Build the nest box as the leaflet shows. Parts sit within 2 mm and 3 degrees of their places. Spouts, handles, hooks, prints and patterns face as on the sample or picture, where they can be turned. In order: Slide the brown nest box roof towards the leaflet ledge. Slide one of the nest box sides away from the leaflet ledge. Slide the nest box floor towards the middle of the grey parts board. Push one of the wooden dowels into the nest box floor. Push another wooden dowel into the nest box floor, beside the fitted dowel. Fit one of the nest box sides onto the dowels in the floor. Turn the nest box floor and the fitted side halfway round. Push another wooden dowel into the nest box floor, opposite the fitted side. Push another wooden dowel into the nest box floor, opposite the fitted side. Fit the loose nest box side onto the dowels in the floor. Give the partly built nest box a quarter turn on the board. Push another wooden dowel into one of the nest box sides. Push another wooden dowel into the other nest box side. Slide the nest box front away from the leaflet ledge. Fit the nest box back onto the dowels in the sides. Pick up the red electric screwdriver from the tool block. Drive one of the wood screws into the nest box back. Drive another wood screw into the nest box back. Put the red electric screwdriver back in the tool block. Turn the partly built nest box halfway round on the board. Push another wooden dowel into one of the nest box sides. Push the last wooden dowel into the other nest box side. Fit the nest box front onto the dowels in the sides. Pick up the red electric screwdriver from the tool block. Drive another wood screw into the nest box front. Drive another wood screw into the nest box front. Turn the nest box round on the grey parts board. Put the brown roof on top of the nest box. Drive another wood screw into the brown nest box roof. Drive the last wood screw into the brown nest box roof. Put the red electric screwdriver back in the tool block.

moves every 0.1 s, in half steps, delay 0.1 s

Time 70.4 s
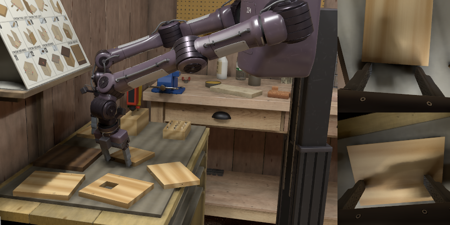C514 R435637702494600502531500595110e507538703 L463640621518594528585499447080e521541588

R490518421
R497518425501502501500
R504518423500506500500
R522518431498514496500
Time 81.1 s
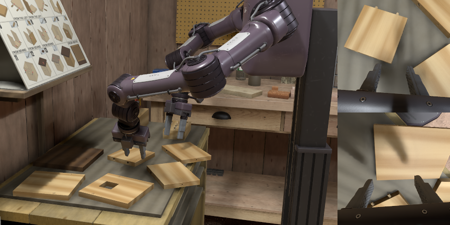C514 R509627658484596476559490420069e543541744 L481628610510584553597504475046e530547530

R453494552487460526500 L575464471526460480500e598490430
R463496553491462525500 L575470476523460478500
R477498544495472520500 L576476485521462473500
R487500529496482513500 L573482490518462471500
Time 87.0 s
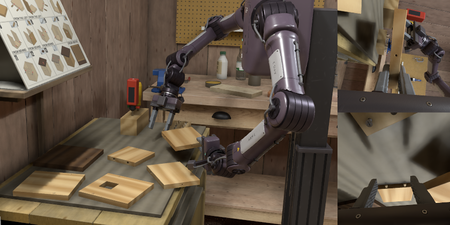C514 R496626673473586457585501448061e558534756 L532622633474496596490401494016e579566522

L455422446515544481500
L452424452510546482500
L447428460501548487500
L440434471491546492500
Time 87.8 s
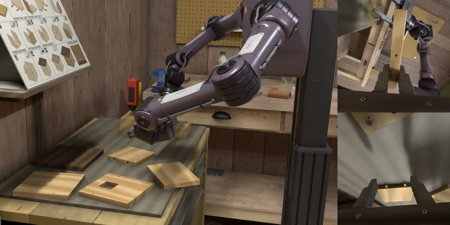C514 R496626673473586457585501448061e558534756 L507595619537507593472406518016e545547519

L437476522460526518500
L440480524459524522500
L446484527459522525500
L452486529460520526500e426424576
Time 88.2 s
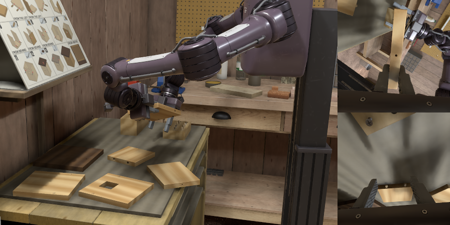C514 R496626673473586457585501448061e558534756 L492590624550545574494417555016e520532535

L462490530460520529500e440418575
L469492531462518530500e454426575
L481498536463518532500e464440576
L491504540465516536500e472450567
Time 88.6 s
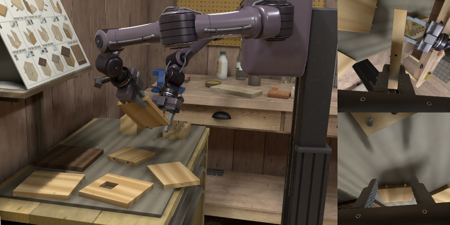C514 R496626673473586457585500448061e558534756 L485589631547572552517435574016e511519546

L505508542467516537500
L517512544468514536500
L528518549468512539500
L535520553470512540500
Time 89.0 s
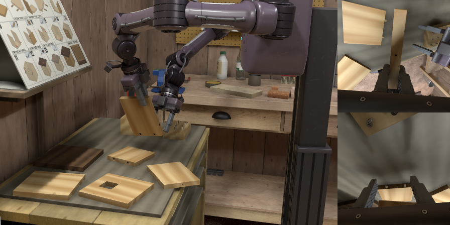C514 R496626673473586457585500448061e558533756 L486592640528593525540465585016e506510560

L540524552472510537500
L539528543475508531500e499482594
L527532524481504524500e504478573
L510532504489502515500e504490541
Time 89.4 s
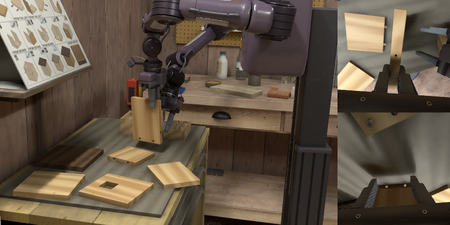C514 R496626673473586457585500448061e558534756 L494598651504600503552496585016e505506578

L500526492e501504517
L498518487
L500508492
hold
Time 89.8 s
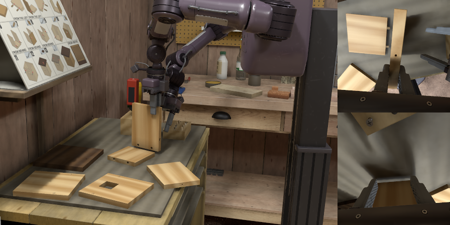C514 R496626673473586457585501448061e558534756 L493604650499600500552500585016e505506583

hold
hold
hold
hold
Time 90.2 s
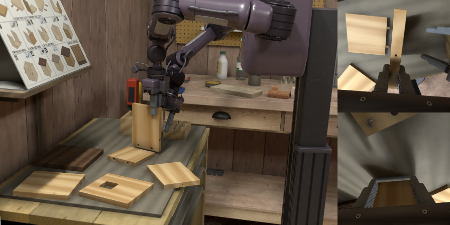C514 R496626674473586457585500448061e558534756 L494604651499600500552500585016e505506583

L501498496
L501496496
hold
hold
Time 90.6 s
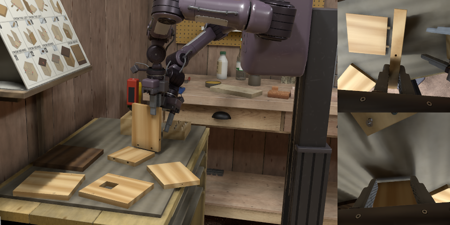C514 R496626673473586457585500448061e558534756 L493604650500600500552500585016e505506583

hold
L501500496
L500502494
L497506495
L495506493
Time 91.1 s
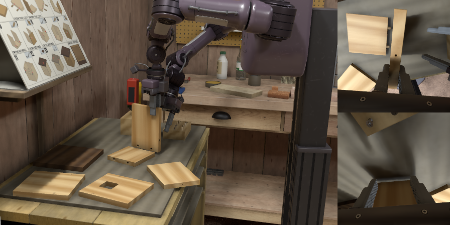C514 R496626673473586457585500448061e558534756 L493605650500600500552500585016e505506583

L497506492500502500500
L498506490
hold
L500500494
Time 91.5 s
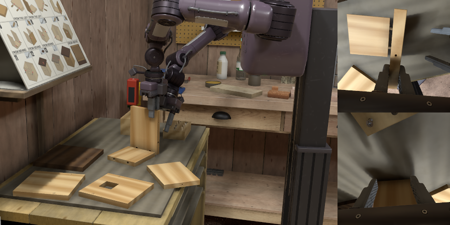C514 R496626673473586457585500448061e558534756 L492606649500600500553500585016e505507582

L500500494
L500500494
hold
L501500496500500500529
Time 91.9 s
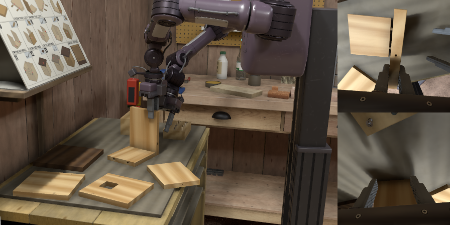C514 R496626673473586457585500448061e558534756 L491607648500600500553500585016e505507582

hold
hold
hold
hold
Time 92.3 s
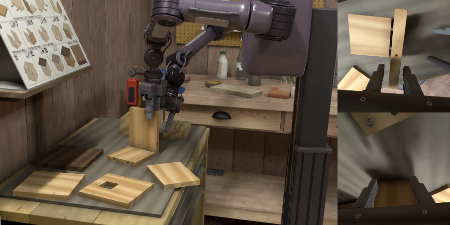C514 R496626673473586457585500448061e558534756 L491607648500600500553500585041e505507581

L503498500
L503496500
L501488499
L503476497
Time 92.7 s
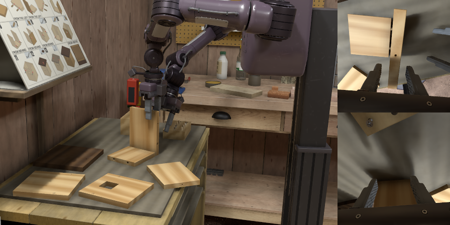C514 R496626673473586457585500448061e558534756 L491606648500600500553500585045e505507582

L503460497
L501448496
L497448492503508500500
L492460485504516498535
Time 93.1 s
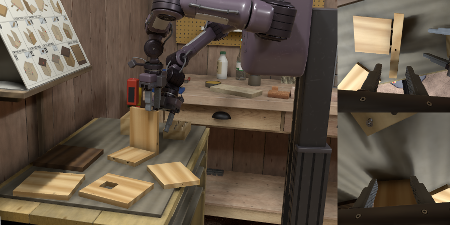C514 R496626673473586457585500448061e558534756 L491597648500600500554500584045e505503580

L482476478505528497500e504478477
L476492473507538495500
L471504469508544497500
L471512466510546498500
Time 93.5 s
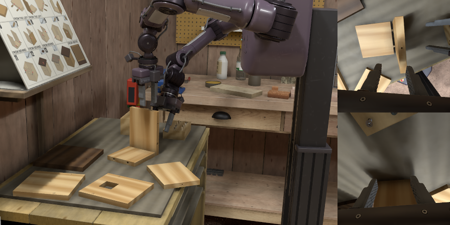C514 R496626673473586457585500448061e558534756 L487593643503600504572495569047e506499574

R501500496 L471516466513548498500
R498500493 L471520466513548498500
R492504485 L471528466513546501500e502504480
R488508478 L471536466513546501500
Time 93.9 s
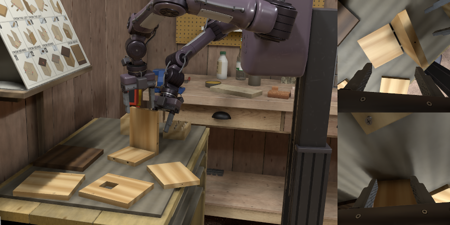C514 R495626673473586457585500448061e558534755 L480598636507599511591489539080e506499567

R486510471e465510479 L471544466513546501500
R483510468 L471550466513546504500
R480512468 L471556466514546505500
R483516471501500499500 L471562466514546505500
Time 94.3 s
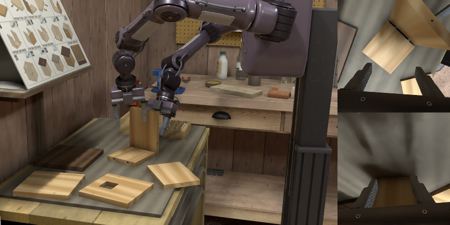C514 R491630666473586457585500448061e550538751 L472610628512598519599488499080e506504564

R489520477 L471570466514546505500e493556502
R492524482 L471574469516546506500e497568506
R494526486 L473578467516544506500e498572511
R495524488 L476576473516540506500e500572521
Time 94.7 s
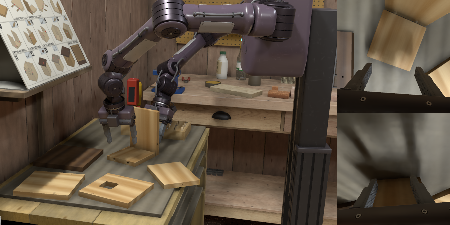C514 R488635662474587457585500448061e546541746 L465626621516595525593494464080e505517564

R500520492 L486568485513532506500e501566525
R501514496 L496554496509524505500e504556528
L503532505
L508514510
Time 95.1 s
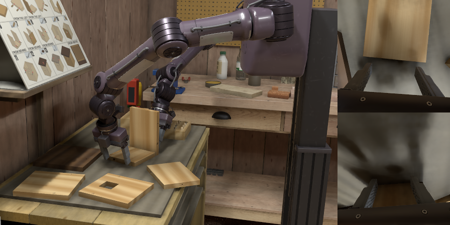C514 R488638660474587457585500448061e545543745 L463638619518594529585499448080e506527568

L506504505
hold
hold
hold
L501498499500502500500
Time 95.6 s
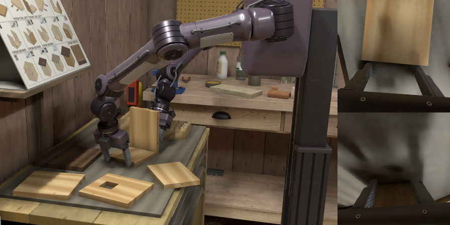C514 R488638660474587457585500448061e545543745 L463640621518594529585500448080e506529569

R500500497
R498500493 L504498498
R497502489
R496504483500502500500
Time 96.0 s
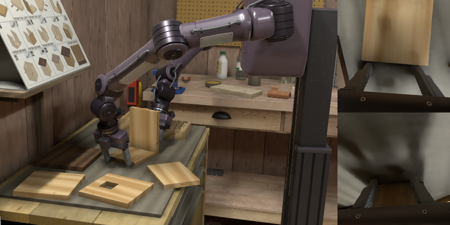C514 R487639660474587457585500448061e545543744 L463640621518594529585500447080e506529569

R493504481
R492502482 L504500498
R495500488 L506500500
R497500489 L506498503
